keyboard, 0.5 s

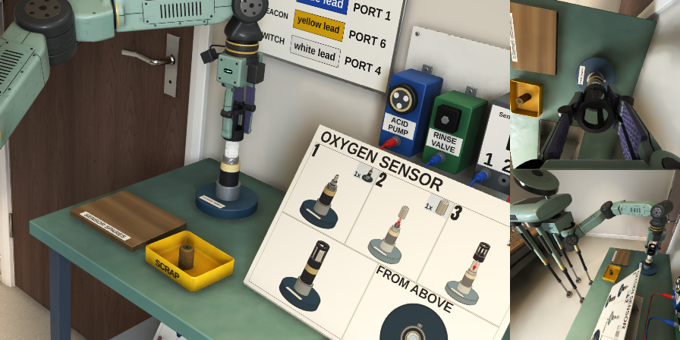R 13 510 1326, 0 100 0, 51 0 86, 40. Base. Camera 688, 4 41 91, 99 -11 0

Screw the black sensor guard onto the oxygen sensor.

> f31 x39
